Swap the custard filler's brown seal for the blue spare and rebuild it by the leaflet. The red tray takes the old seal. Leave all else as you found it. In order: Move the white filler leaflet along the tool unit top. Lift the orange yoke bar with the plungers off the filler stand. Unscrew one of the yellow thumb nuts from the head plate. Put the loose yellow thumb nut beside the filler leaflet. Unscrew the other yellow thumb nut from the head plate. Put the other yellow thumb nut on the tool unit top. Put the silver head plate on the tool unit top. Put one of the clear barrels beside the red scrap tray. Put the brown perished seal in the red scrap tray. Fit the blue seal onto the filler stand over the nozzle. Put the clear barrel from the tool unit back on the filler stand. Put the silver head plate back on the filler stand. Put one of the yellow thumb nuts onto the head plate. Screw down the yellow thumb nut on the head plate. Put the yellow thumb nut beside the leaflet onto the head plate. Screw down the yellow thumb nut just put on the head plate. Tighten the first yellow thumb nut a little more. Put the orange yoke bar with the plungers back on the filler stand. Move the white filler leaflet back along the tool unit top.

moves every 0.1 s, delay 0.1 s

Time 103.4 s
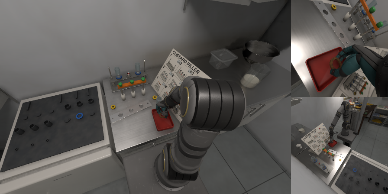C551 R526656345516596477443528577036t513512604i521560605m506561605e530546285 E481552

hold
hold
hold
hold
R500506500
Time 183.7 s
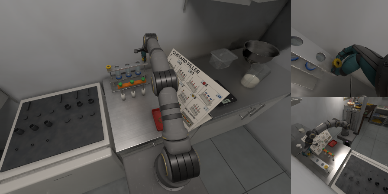C551 R501626436498600503485497599036t512515604i520563605m505564605e519579331 E481552

hold
R502499500501500500500
R510499501504500500500
R520499502507500500500
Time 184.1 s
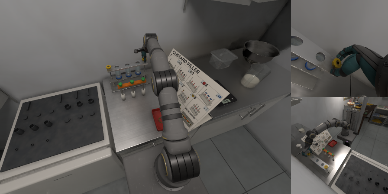C551 R501626436498600504485496599040t512513604i520566605m505566605e519579331 E481552

R526499502508500500500
R525499502508500500500
R517499502
R510500502t500504500i500497500m500497500
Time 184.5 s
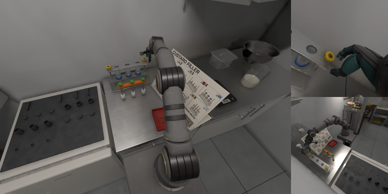C551 R510626437498599514485486598040t512513604i520566605m505566605e523573328 E481552

R503500501501500500500t500506500i500495500m500495500
R499500500i500495500
R497499499t500504500i500495500m500495500
R497499499t500504500i500495500m500495500
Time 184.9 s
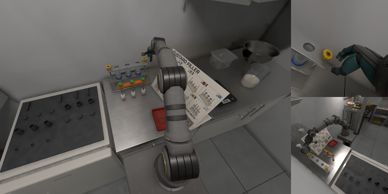C551 R510626437498599515485485598029t512519604i520561605m505561605e523573328 E481552

R497500500t500504500i500495500m500495500
R497500500t500504500i500495500m500495500
R498500500t500504500i500495500m500495500
R498499499t500504500i500495500m500495500
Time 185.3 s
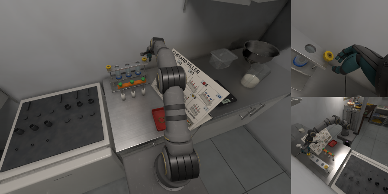C551 R509626437498599515485485598019t513523604i520555605m505555605e523573328 E481552

Rt500504500i500495500m500495500
Rt500504500i500495500m500495500
Rt500504500i500495500m500495500
Rt500505500i500494500m500495500
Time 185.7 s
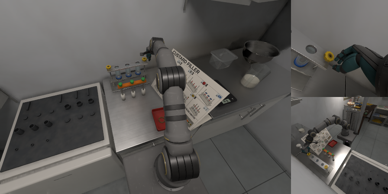C551 R509626437498599515485485598009t513527605i520549606m505549605e522572327 E481552

Rt500505500i500494500m500495500
Rt500505500i500494500m500495500
Rt500505500m500496500
R498499495t500505500
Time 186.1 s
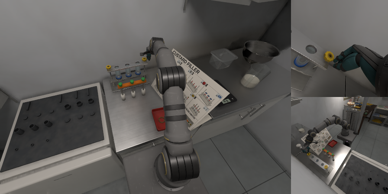C551 R509626437498599515485485598000t513533605i520542606m505543605e522572327 E481552

R495499489t500503499i499498499m500498499
R489499485t501507497i499497499m500496498
R483499485t501509497i499497499m500495498
R477500488t502515495i499495498m499493497
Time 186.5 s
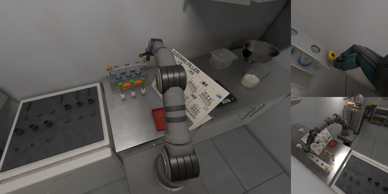C551 R507626433498599515486485598000t512534604i519539605m505541605e521569325 E481552

R473500493t502515495m499494497
R474500501t502512496i500499499m500496498
R473501508t502509496m500500499
R480503517
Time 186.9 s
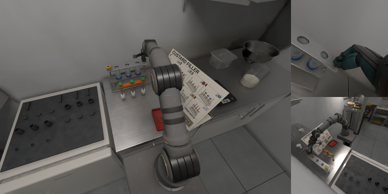C551 R497625432498599515485485598000t514536604i521541605m505535602e516569324 E481552

R490504523t501512495i498495498m500501501
R504504524i497494498m500501501
R515503521
R524502515
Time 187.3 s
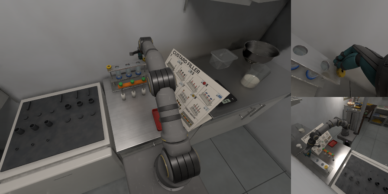C551 R496625439498599515485485598000t513539603i520543606m504536602e517577330 E481552

R529503509i498490496m500499500
R528502500
R525501492i497490496
R518501484t500502499i497495498m500499499
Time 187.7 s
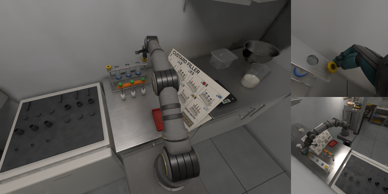C551 R503626440498599515485485598000t514542602i522542605m505538603e519578331 E481552

R510501478t500506497i495490496m500496498
R498501476
R486501478i497490496m500497499
R476500484t500507497i498493497m500499499
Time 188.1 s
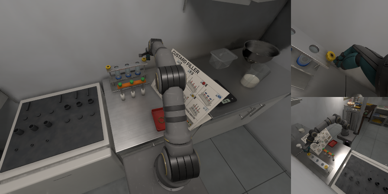C551 R506626433498599515486485598000t513540603i520540605m505537603e520568324 E481552

R471500492
R473500502t501508496m500499499
R476501509t501508497i498495498
R481502517i497492497
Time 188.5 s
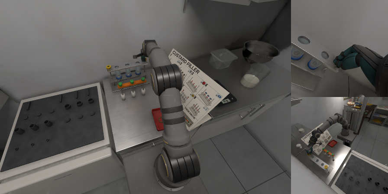C551 R497626432498599515485485598000t514541602i521542605m504534601e516569324 E481552

R490503523i497493497
R503503524
R515503521
R524503515
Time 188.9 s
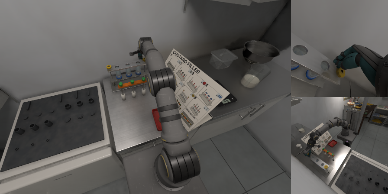C551 R496625439498599515485485598000t514542602i520543606m505535601e517577330 E481552

R529503508i497490496m500500501
R530503499
R525503492t500504498i497490496m500500501
R518501485i497493497
